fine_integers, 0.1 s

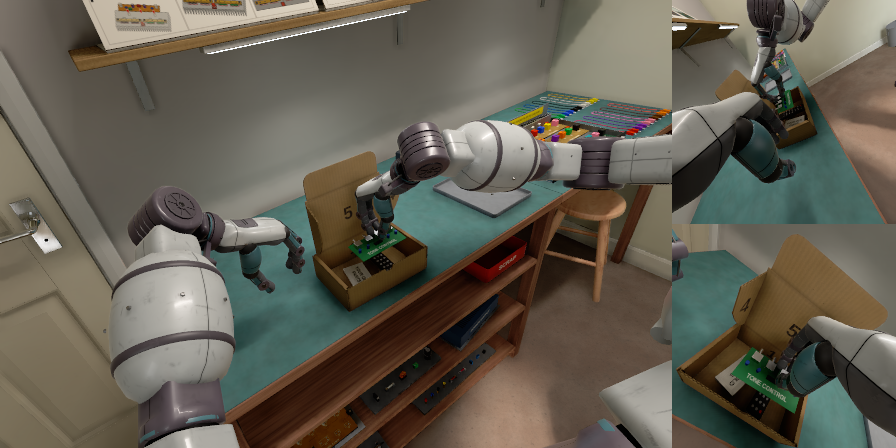R 721 61 919, -1 0 -100, 100 7 -1, 8, tips 21 45 153, 30 74 154, 6 74 154. L 703 323 952, 2 -16 -99, -11 98 -17, 42, tips 21 -27 153, 29 -90 155, 6 -89 154. Base. Camera 159 499 1431, 72 -42 -56, -57 -82 -11
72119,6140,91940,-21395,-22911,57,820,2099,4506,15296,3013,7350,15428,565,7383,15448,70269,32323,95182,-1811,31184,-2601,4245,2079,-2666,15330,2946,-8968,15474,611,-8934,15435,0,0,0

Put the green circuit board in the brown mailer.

72226,7763,91740,-21278,-23000,83,0,2298,6106,14796,2946,6356,15060,604,6928,15298,70228,32284,95156,-1815,31181,-2618,4277,2094,-2641,15332,2945,-8964,15476,617,-8878,15432,-3,3,-1
